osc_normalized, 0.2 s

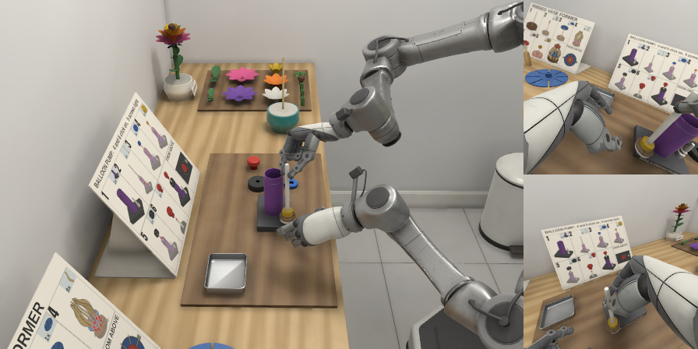R 658 57 185, 36 53 -77, 83 -55 0, 0, tips 17 42 134, 17 63 135, 7 48 68, -11 47 60. L 637 149 98, 49 -59 -65, -77 -64 0, 31, tips 13 -18 134, 17 -83 136, 6 -47 80, -11 -43 71. Base. Camera 569 1084 906, 12 -81 -58, -99 -14 -2

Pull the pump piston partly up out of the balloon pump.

[0.003, -0.003, -0.059, 0.000, 0.000, 0.000, 1.00, 0.000, 0.000, 0.000, 0.000, 0.000, 0.000, 0.000, 0.000, 0.000, 0.000, 0.000, 0.000, 0.000, 0.000, 0.000, 0.000, 0.000, 0.000, 0.40, 0.000, 0.000, 0.000, 0.000, 0.000, 0.000, 0.000, 0.000, 0.000, 0.000, 0.000, 0.000, 0.000, 0.000, 0.000]
